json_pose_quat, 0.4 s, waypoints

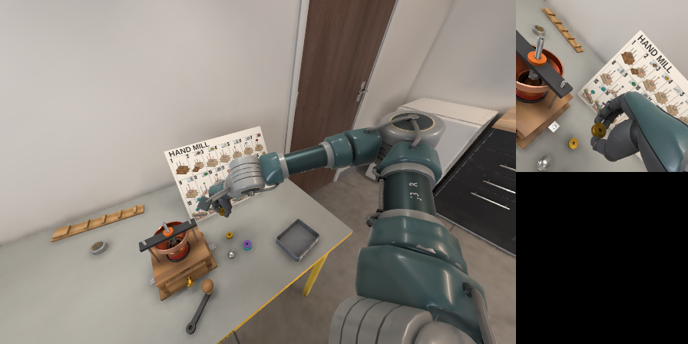R 483 -160 156, 1 0 -100, 98 21 1, 18, tips 16 30 124, 24 64 126, 6 63 125, -10 42 56, -22 42 50. Base. Camera 125 -52 587, 66 -44 -61, -56 -83 0
{"arm": {"position": [0.483, -0.160, 0.156], "rotation": [0.001, 0.629, 0.777, 0.003], "gripper": 0.018, "thumb": [0.016, 0.030, 0.124], "index": [0.024, 0.064, 0.126], "middle": [0.006, 0.063, 0.125], "ring": [-0.010, 0.042, 0.056], "little": [-0.022, 0.042, 0.050]}, "base": [0.000, 0.000, 0.000]}

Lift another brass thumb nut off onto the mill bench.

{"arm": {"position": [0.482, -0.225, 0.075], "rotation": [0.005, 0.685, 0.729, 0.000], "gripper": 0.004, "thumb": [0.016, 0.046, 0.119], "index": [0.023, 0.055, 0.123], "middle": [0.006, 0.056, 0.122], "ring": [-0.010, 0.043, 0.056]}}
